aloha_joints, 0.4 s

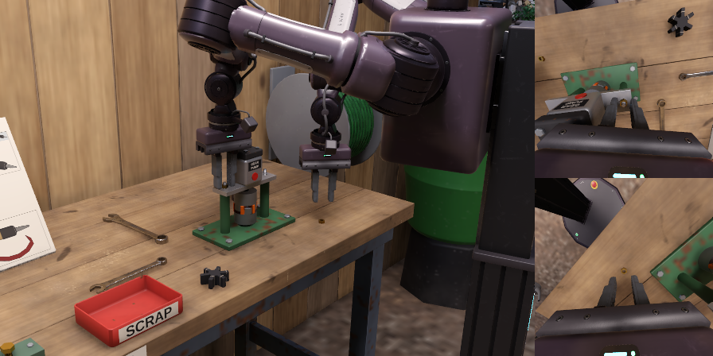R joints 119 15 -132 131 -47 2 -108, 307 -80 68, 0 0 -100, 83 56 0, 26. L joints 109 26 -114 102 -72 13 136, 468 97 132, 0 0 -100, 48 88 0, 22. Torso joints 753. Base. Camera -168 1164 578, 42 -84 -33, -89 -45 1
[1.910, 0.457, -1.990, 1.785, -1.251, 0.235, 2.369, 0.20, 2.081, 0.270, -2.305, 2.290, -0.823, 0.031, -1.886, 0.24, 0.753, 0.000, 0.000, 0.000]

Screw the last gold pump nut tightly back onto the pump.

[1.912, 0.458, -1.991, 1.786, -1.251, 0.237, 2.360, 0.00, 2.081, 0.270, -2.305, 2.290, -0.823, 0.031, -1.886, 0.24, 0.753, 0.000, 0.000, 0.000]
